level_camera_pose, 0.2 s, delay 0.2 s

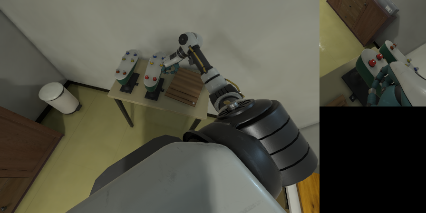R 56 585 542, 0 100 1, -100 0 -6, 3, tips 18 34 106, 18 58 108, 6 45 63, -10 42 56, -22 41 51. Base. Head -33 61. Camera 785, 0 88 48, 100 0 0
R514646385500600501400500494003t500500500i500500500m500500500r500500500l500500500 B500500500 E500500

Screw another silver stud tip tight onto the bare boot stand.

R490640383500600501405500468000t500504497i501495497m500499501l501499501
